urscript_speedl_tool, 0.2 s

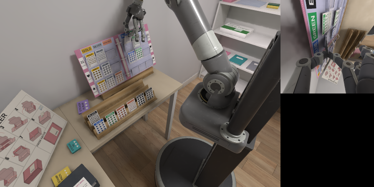R -87 437 1042, -35 92 -19, 69 12 -71, 0, tips 0 -12 176, 30 106 171, 0 8 178, -30 106 171. Base. Camera 1558, -2 68 73, 100 3 0

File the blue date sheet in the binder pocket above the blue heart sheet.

speedl(in_tool([0.010, 0.004, 0.023, 0.32, 0.02, -0.14]), a=5)
rq_move(255)
set_thumb([0.000, 0.000, 0.000])
set_index([0.000, 0.000, 0.000])
set_middle([0.000, 0.000, 0.000])
set_ring([0.000, 0.000, 0.000])
set_base([0.000, 0.000, 0.00])
